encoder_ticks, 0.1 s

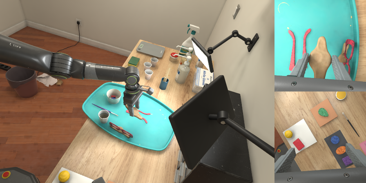R joints 52 -16 71 9 -113 144, 598 44 257, 3 26 -96, 90 -43 -9, 110. L joints 34 41 47 42 -78 -29, 602 544 105, 21 -5 -98, -17 -99 1, 50. Torso joints 793. Camera 697 -33 814, -12 70 -70, 94 30 14
2637,1868,2857,2152,764,3682,110,2436,2514,2580,2527,1163,1716,50,793

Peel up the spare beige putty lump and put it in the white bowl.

2637,1868,2858,2152,764,3682,110,2428,2520,2590,2530,1153,1717,44,793
